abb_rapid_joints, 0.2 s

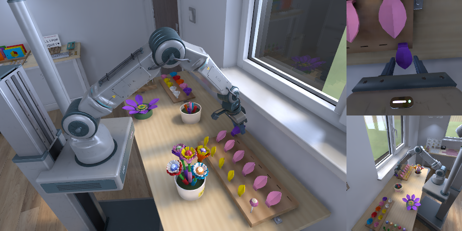R joints -5 52 15 91 -28 21 19, 674 177 34, 32 11 -94, -33 95 0, 50. Torso joints 519. Base. Camera 410 -601 704, -4 81 -59, 100 -1 -9
MoveAbsJ [-5.3,51.6,15.1,91.2,-28.3,20.7,18.9], vmax, fine, tool0;
g_MoveTo 50.4;
Set_torso [518.6];
Set_base [0.0,0.0,0.0];

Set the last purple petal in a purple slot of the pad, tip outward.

MoveAbsJ [-5.6,52.6,14.8,90.5,-28.4,20.3,19.0], vmax, fine, tool0;
